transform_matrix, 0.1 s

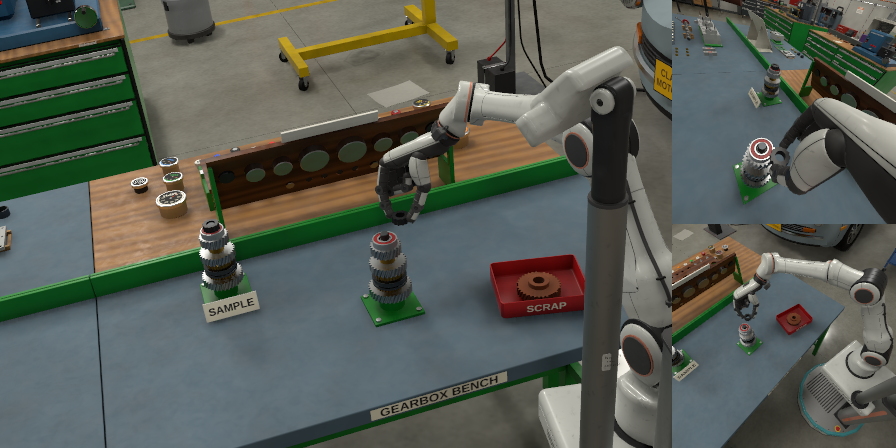R 609 375 236, -27 20 -94, 60 80 0, 18, tips 21 39 176, 22 93 177, 9 64 89, -15 61 79, -31 59 72. Base. Camera -1033 524 1249, 85 0 -53, -8 -99 -12
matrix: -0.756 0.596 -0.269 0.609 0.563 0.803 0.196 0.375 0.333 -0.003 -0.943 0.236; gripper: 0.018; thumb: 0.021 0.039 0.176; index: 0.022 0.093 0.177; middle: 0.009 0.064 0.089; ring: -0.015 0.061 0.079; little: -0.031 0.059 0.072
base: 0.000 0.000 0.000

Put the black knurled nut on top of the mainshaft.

matrix: -0.785 0.553 -0.278 0.591 0.520 0.833 0.188 0.407 0.335 0.004 -0.942 0.240; gripper: 0.002; thumb: 0.024 0.059 0.171; index: 0.025 0.073 0.172; middle: 0.009 0.063 0.089; little: -0.030 0.059 0.072
